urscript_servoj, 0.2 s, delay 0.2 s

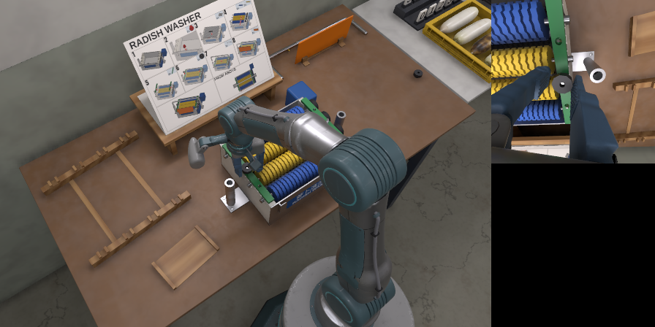R joints -12 11 116 -1 53 25, 463 88 149, 0 -2 -100, 20 98 -1, 39. Torso joints 72. Base. Camera -78 342 1172, 46 -23 -86, -44 -90 0
servoj([-0.2105, 0.1869, 2.0218, -0.0202, 0.9291, 0.4282])
rq_move(145)
set_torso([0.072])
set_base([0.000, 0.000, 0.0000])

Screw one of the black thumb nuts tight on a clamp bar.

servoj([-0.2048, 0.1491, 2.0720, -0.0115, 0.9092, -0.5368])
set_base([0.000, 0.000, -0.0001])
